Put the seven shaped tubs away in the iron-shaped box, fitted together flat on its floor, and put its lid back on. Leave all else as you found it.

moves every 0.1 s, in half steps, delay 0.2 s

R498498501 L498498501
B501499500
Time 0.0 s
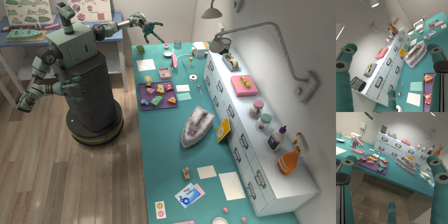C550 R368758514597507523522512403142t500418647i571541647m429541647e264804515 L489716602563507422422516439142t500582647i571459647m429459647e447745709

B504496501
B509493502
B515489504
L498498494 B519485505
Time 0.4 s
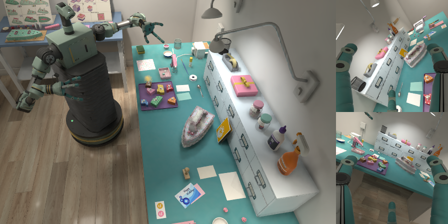C550 R368758514597507523522512403142t500418647i571541647m429541647e264804514 L489716601563507423423515439142t500582647i571459647m429459647e447745708

B524481506
B528478507
B532475508
B536471509
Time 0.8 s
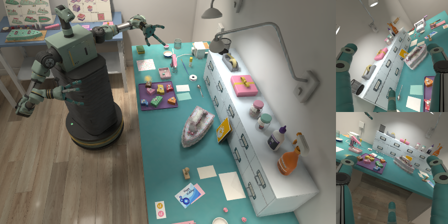C550 R372758503597507524523512403142t500418647i571541647m429541647e267804504 L491716592564507423423516438142t500582647i571459647m429459647e448745700

B541468510
B544466511
B547464512
B550461512
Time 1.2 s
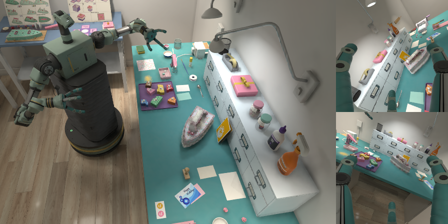C550 R378758485596507527526512404142t500418647i571541647m429541647e273804484 L495716578566507425425516435142t500582647i571459647m429459647e449745685

B553458513
B556457514
B558455514
B559454514
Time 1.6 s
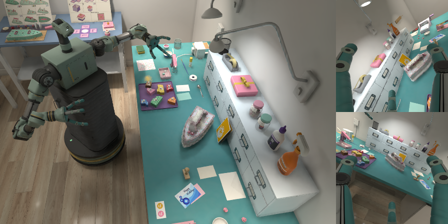C550 R388758461595507530529512405142t500418647i571541647m429541647e283804457 L502716558569507428428516433142t500582647i571459647m429459647e451745664

B560453515
B561453516
B562452516
B562452515
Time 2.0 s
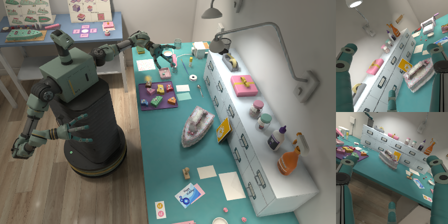C550 R401758433594507534533512407142t500418647i571541647m429541647e296804425 L510716534572507431430516430142t500582647i571459647m429459647e455745639

B562452515
B561453515
B560454515
B558455514
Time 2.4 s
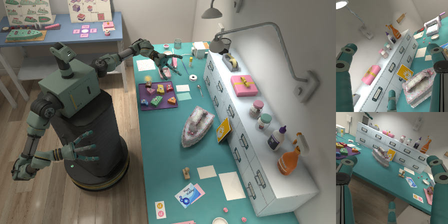C550 R415758405592507538537512408142t500418647i571541647m429541647e310804392 L520716510575507434434516427142t500582647i571459647m429459647e460745613

B556456514
B554458514
B552459513
B549462512
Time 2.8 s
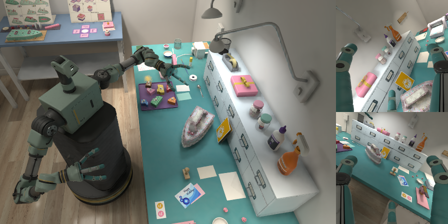C550 R429758379590507542541512410142t500418647i571541647m429541647e325804362 L530716489577507437437516424142t500582647i571459647m429459647e466745588

B546464511
B542467511
B539470510
B535473509
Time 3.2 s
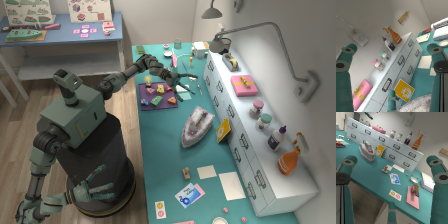C550 R442758357589507545544512411142t500418647i571541647m429541647e339804336 L539716471579507440439516422142t500582647i571459647m429459647e472745568

B530476507
B526479506
B521483505
B517487504
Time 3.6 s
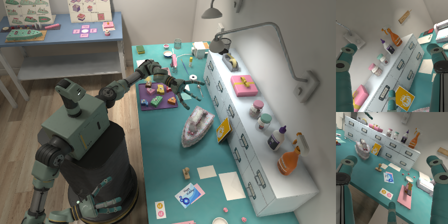C550 R452758343588507547546512412142t500418647i571541647m429541647e350804318 L545716458581507442441516421142t500582647i571459647m429459647e476745553

B512491503
B507494502
hold
hold
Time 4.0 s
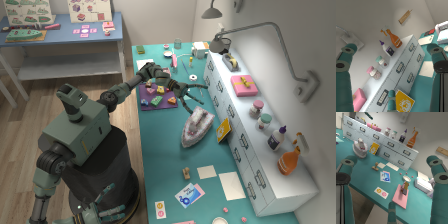C550 R456758336587507548547512413142t500418647i571541647m429541647e356804309 L549716453582507443442516420142t500582647i571459647m429459647e479745546

hold
hold
hold
hold
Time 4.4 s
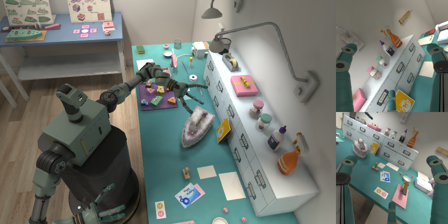C550 R456758336587507548548512413142t500418647i571541647m429541647e356804308 L548716453582507443442516420142t500582647i571459647m429459647e479745545

hold
hold
hold
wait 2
L501500502500498503500
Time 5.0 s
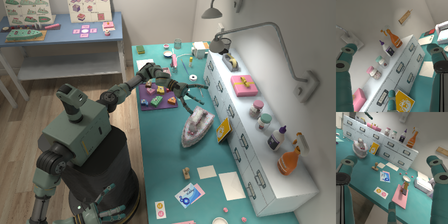C550 R456758336587507548547512413142t500418647i571541647m429541647e356804308 L549716453582507443442516420142t500582647i571459647m429459647e479745545

L508512507498496510500
L523532515495488522500
Re502498499 L539558525492480538500e509498492
L550584539489470553500e516498487
Re502498499 L554604551486460565500e517492486
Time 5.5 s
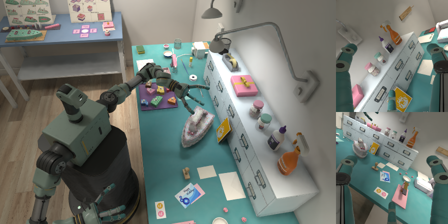C550 R456758336587507548547512413142t500418647i571541647m429541647e356804308 L551720455583512446444510417142t500582647i571459647m429459647e480745545

Re502498499 L549622561485450574500e520492484
L537632571485440579500e521488481
Re500496503 L522634578485434579500e522486480
Re501498502 L504630581488430577500e521484481
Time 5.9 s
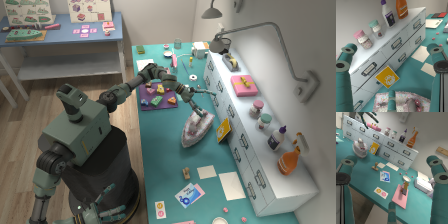C550 R456758336587507548547512413142t500418647i571541647m429541647e356804308 L560739464583541463467484407142t500582647i571459647m429459647e482744543

L489618581491428572500e519484479
L476598579493428565500e519482479
L469578569496434555500e516480482
L466556556498442545500
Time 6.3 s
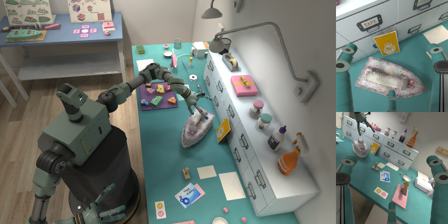C550 R456758336587507548547512413142t500418647i571541647m429541647e356804309 L561763479566574490517472405142t500582647i571459647m429459647e485742540

L470540542501456533500
L479522528501470520500
L489510514500484510500
L494502505
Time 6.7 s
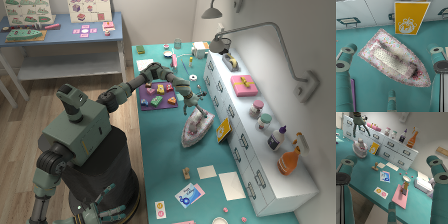C550 R456758336587507548547512413142t500418647i571541647m429541647e356804308 L555774489545589507553480418142t500582647i571459647m429459647e487739538

hold
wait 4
L497494500
hold
hold
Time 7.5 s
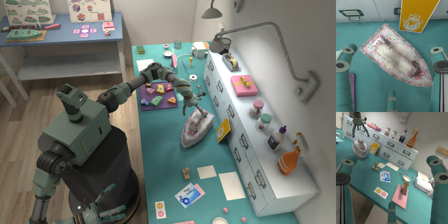C550 R456758336587507548547512413142t500418647i571541647m429541647e356804308 L554775490542590509557481420142t500582647i571459647m429459647e487739538

hold
L498504504491492505500t500497500i498501500m502501500
L499512506482482512500t500489500i490506500m510506500
L500522510471472518500t500488500i490506500m510506500
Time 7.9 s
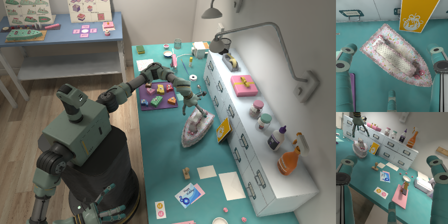C550 R456758336587507548547512413142t500418647i571541647m429541647e356804308 L554774490542590509557481420142t500582647i571459647m429459647e487739538

L503526510466468522500t500490500i490506500m510506500
L504530512465464526500t500493500i491505500m509505500
L504534512467464526500t500494500i490506500m510505500
L506544508475470523500t500495500i490505500m510505500
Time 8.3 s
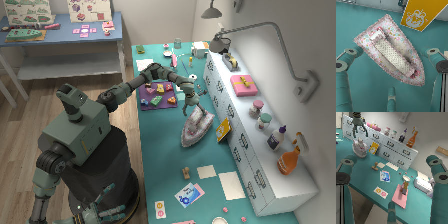C550 R456758336587507548547512413142t500418647i571541647m429541647e356804308 L554779491532595500571476434122t500569647i560466647m440466647e487740538

L508554501481478515500t500494500i491505500m509505500
L509560495489488509500t500493500i490506500m509506500
L511560494t500492500i490506500m510506500
L514550491t500492500i491505500m509505500
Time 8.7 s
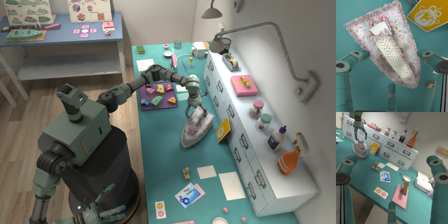C550 R456758336587507548547512413142t500418647i571541647m429541647e356804308 L556787492520597490584478451100t500562647i548472647m452472647e488743538

L515536490t500492500i496502500m504502500
Lt500492500i497502500m503502500
L503506497t500492500
L499498498t500499499i494503499m506504499
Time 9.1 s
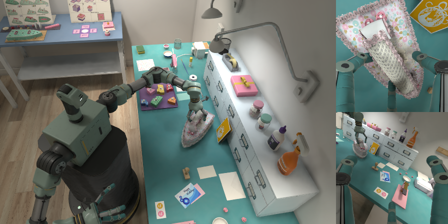C550 R456758336587507548547512413142t500418647i571541647m429541647e356804308 L558796490519598489585478452080t500552647i539477647m460477647e489746536

Lt500490498i483510496m517510496
Lt500497499i496502499m504502499
Lt500497501i499501501m501501501
Lt500493501i497502502m503502502
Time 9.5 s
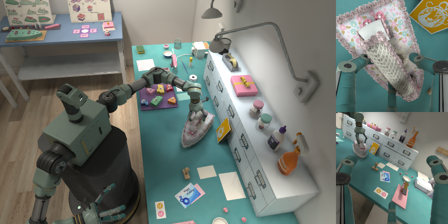C550 R456758336587507548547512413142t500418647i571541647m429541647e356804308 L559796490519597489585478452060t500544646i530483645m470483645e489746536

Lt500489501i491505501m509505501
Lt500488500i490506500m510506500
Lt500487500i489506500m511506500
Lt500487500i489506500m511506500
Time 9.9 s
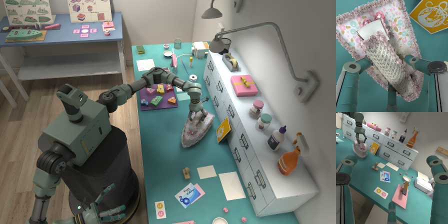C550 R456758336587507548547512413142t500418647i571541647m429541647e356804308 L559796490519597489585478452047t500535647i526485647m474485647e489746536

Lt500487500i489506500m511506500
Lt500490500i498502500m502501500
Lt500490495i489508493m511508493
Lt500480488i478515483m522515483
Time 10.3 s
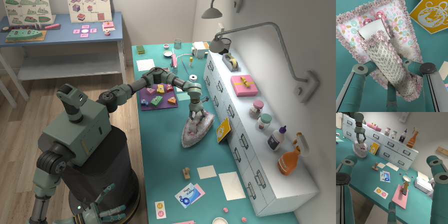C550 R456758336587507548547512413142t500418647i571541647m429541647e356804308 L559796490519597489585478452025t500523648i515489648m484490648e489746536

Lt500474483i470520475m530521475
Lt500475485i479516483m523518481
L498494501i487515489m522520481
L498482501t500476487i488514491m521521481e503490497
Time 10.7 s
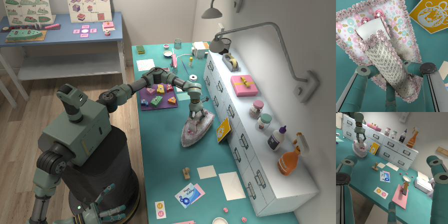C550 R456758336587507548547512413142t500418647i571541647m429541647e356804308 L559796490519597488585478452010t500520645i503494640m492490643e489746536

L499466498499498498500i489515491m521522481e504486499
L497448497496496498500e500482497
L495438494493494498500t500475486m520523480e500480497
L487434484494492499500e505484496
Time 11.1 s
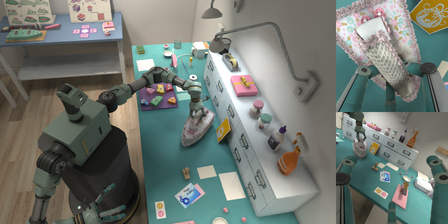C550 R456758336587507548547512413142t500418647i571541647m429541647e356804308 L559793490519597488585477453010t500520645i503494640m492490643e489745536

L475440469496490498500i490514492m519524480e503484495
L456456446497488500500
L437474425499486498500i491514493m519525480
L424486412500482500500
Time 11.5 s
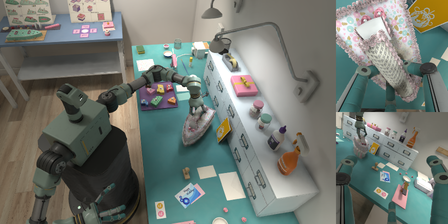C550 R456758336587507548547512413142t500418647i571541647m429541647e356804308 L557783486521597486587475458010t500520645i503494640m492491643e489742536

L422488406500482500500i493514494m518526480
L422490406500482500500
L422490406500482500500t500474485i494514495
L422490406498482501500
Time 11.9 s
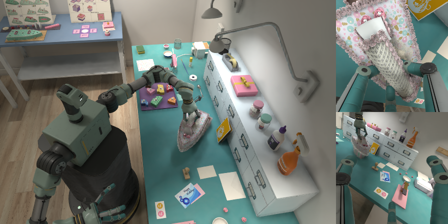C550 R456758336587507548547512413142t500418647i571541647m429541647e356804308 L545781472523597488591475468010t500520645i503494640m492491643e491742534

L422492406498482501500i495513496m517527480
L422494406498482501500
L420496408500482500500i497513497m517528479
L422498406500480500500
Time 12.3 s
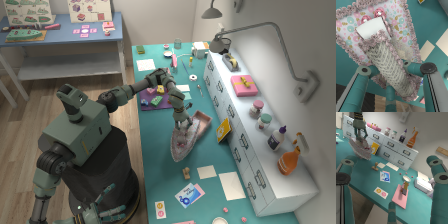C550 R456758336587507548547512413142t500418647i571541647m429541647e356804308 L532780455524597490594475478010t500520645i503495640m492491643e497741527

L422500406500480500500t500473484i498512498
L422500406498480501500
L422502406498482501500i500512499m516528479
L422502406498482501500
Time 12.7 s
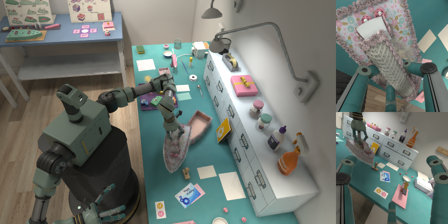C550 R456758336587507548547512413142t500418647i571541647m429541647e356804308 L519780439525597493596475489010t500520645i504495640m492491643e505740513

L423506408500482500500
L430524417500484500500i501512499
L442546431500486500500e516516402
L460568457t499472483i502513500e509532441
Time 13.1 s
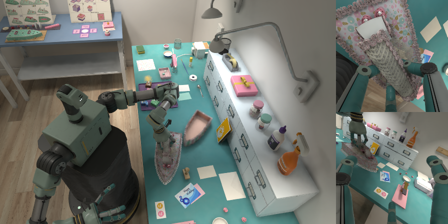C550 R456758336587507548547512413142t500418647i571541647m429541647e356804308 L506781423525597496597475500010t500520645i504495640m492491643e512739493

L479576481e504540473
L493568498
L500550503
L500526503
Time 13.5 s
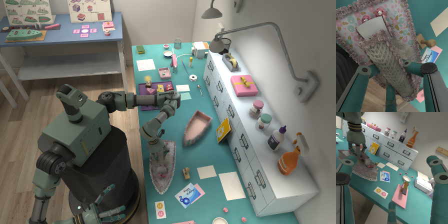C550 R456758336587507548547512413142t500418647i571541647m429541647e356804308 L500793415526597497597475504010t500521645i504495640m492492643e514743479

hold
hold
hold
Lt499471482i503512500m516527480
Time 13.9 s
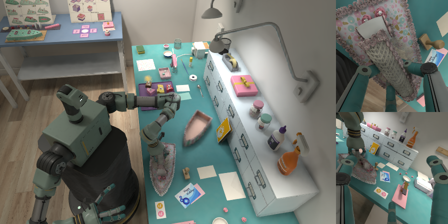C550 R456758336587507548547512413142t500418647i571541647m429541647e356804308 L500798415525597497597475504010t500521645i504495640m492492643e514748480

hold
L500498503
L501498504
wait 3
L495504504498500501500
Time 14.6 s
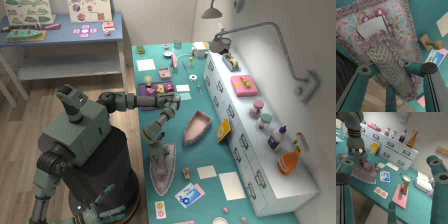C550 R456758336587507548547512413142t500418647i571541647m429541647e356804308 L500798415525597497597475504010t500521644i504495640m492492643e514748480

L494514505498502504500
L494522505
L495524504
L498522501
L498518501
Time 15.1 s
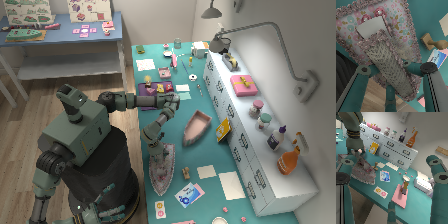C550 R456758336587507548547512413142t500418647i571541647m429541647e356804308 L499801416524597496597477504010t500521644i504495640m492492643e514750481

hold
hold
hold
Lt499477488i499505501m516520485
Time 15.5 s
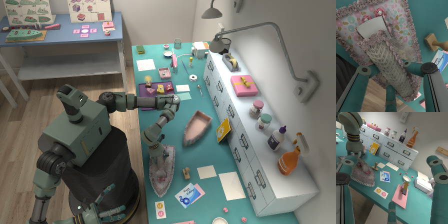C550 R456758336587507548547512413142t500418647i571541647m429541647e356804308 L499804416523597496597477503010t500521644i504495640m492492643e514753482

Lt500492496i500503500m505507496
Lt500501500i501500500m499500500
Lt500503500i500500499m498499500
L498498501t500503501i501500499m496499501
Lt500504500i503499499m496498500
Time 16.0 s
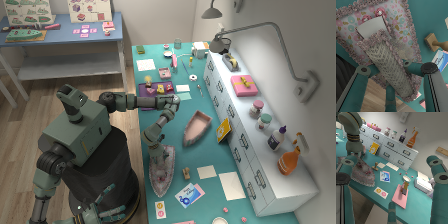C550 R456758336587507548547512413142t500418647i571541647m429541647e356804308 L499804416523597496597477504012t500521644i506494642m493491643e514753482

Lt500514501i521490503m481492502
Lt500525501i535483504m474488502
Lt500519501i533484504m476490502
Lt500508500i517491502m485494501
